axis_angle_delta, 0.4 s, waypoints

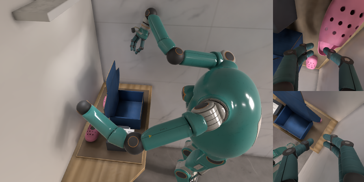R 561 -95 352, 28 33 -90, 83 -56 5, 25, tips 0 -22 145, 12 21 146, -12 21 146. L 590 314 73, 10 -43 -90, 85 51 -15, 25, tips 0 22 146, 12 -21 147, -12 -21 147. Base. Camera 60 828 901, 36 -67 -65, -88 -47 0

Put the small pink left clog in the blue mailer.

right position: 0.0 0.0 0.0; gripper: 2.6; thumb: 0.0 -0.1 0.0; index: 0.0 0.1 0.0; middle: 0.0 0.1 0.0
left position: 0.2 -0.9 -2.8; rotation: 0.96 0.07 -0.29 1.9; gripper: 2.5; thumb: 0.0 0.0 0.0; index: 0.0 0.0 0.0; middle: 0.0 0.0 0.0
